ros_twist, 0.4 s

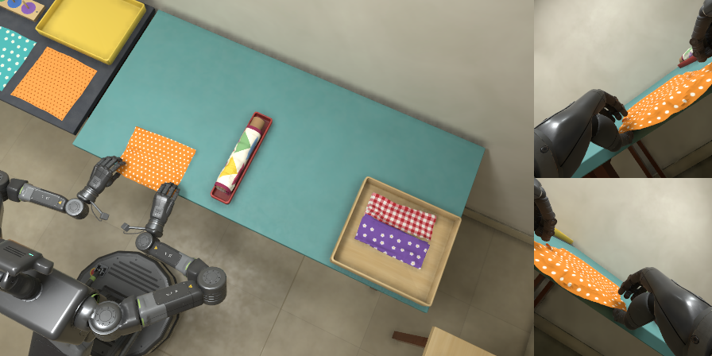R 521 -113 19, 74 11 -66, 66 10 75, 28, tips 15 25 124, 21 68 125, 4 68 125, -13 69 122, -28 71 109. L 521 98 18, 76 -10 -64, -63 8 -77, 30, tips 15 -25 124, 21 -69 125, 4 -69 125, -13 -70 122, -28 -72 109. Base. Camera 302 -620 1626, 25 11 -96, 43 -90 1

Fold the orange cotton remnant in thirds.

right_twist: {linear: {x: -0.002, y: -0.001, z: -0.002}, angular: {x: -0.01, y: 0.05, z: 0.00}}
right_gripper: {position: 0.018}
right_thumb: {thumb_x: 0.000, thumb_y: 0.014, thumb_z: 0.000}
right_index: {index_x: 0.000, index_y: -0.014, index_z: 0.000}
right_middle: {middle_x: 0.000, middle_y: -0.015, middle_z: 0.000}
right_ring: {ring_x: 0.000, ring_y: -0.011, ring_z: 0.000}
right_little: {little_x: 0.002, little_y: -0.011, little_z: 0.000}
left_twist: {linear: {x: -0.002, y: 0.001, z: -0.002}, angular: {x: 0.00, y: 0.05, z: 0.00}}
left_gripper: {position: 0.021}
left_thumb: {thumb_x: 0.000, thumb_y: -0.011, thumb_z: 0.000}
left_index: {index_x: 0.000, index_y: 0.012, index_z: 0.000}
left_middle: {middle_x: 0.000, middle_y: 0.012, middle_z: 0.000}
left_ring: {ring_x: 0.000, ring_y: 0.013, ring_z: 0.000}
left_little: {little_x: 0.000, little_y: 0.011, little_z: 0.000}
cmd_vel: {linear: {x: 0.000, y: 0.000}, angular: {z: 0.000}}
